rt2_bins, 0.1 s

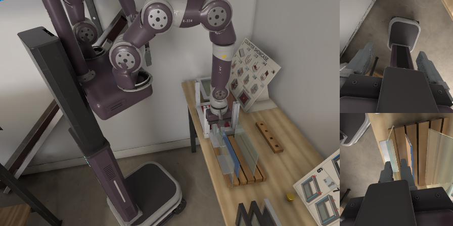R 294 -384 136, 0 0 -100, 85 -53 0, 20. L 289 132 323, 0 0 -100, 0 -100 0, 94. Base. Camera -227 -806 813, 43 64 -64, 76 -63 -12

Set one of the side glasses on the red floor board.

0 128 128 124 128 128 128 201 128 128 128 128 128 128 0 128 128 128
